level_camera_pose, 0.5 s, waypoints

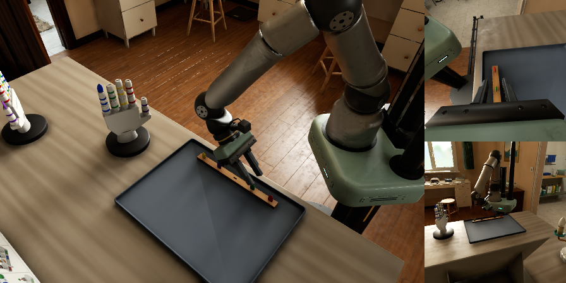R 116 670 535, 54 71 -46, -65 0 -76, 30. Base. Camera 743, 0 71 70, 100 -1 0
R529667384554571454435500424030 B500500500

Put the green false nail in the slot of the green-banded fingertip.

R529677384554571454435500424030
